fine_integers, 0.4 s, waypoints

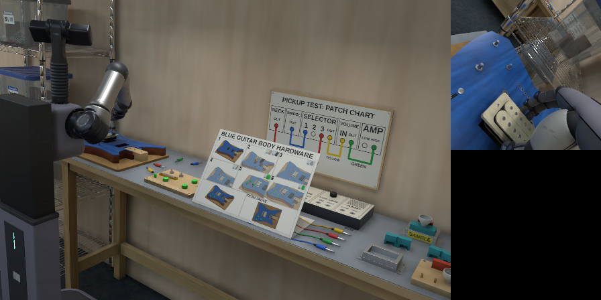R 442 173 87, 0 0 -100, 3 100 0, 40, tips 12 12 104, 20 65 105, 5 64 105, -8 36 47. Base. Camera -936 -1417 655, 80 52 -28, 56 -82 8
44194,17284,8742,405,31379,-24,3969,1249,1221,10444,1978,6454,10502,490,6444,10516,-843,3567,4678,0,0,0

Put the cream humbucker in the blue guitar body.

44249,17295,8214,405,31378,-24,2536,1371,3361,10029,1891,5437,10325,464,5327,10228,-839,3476,4754,14,43,5
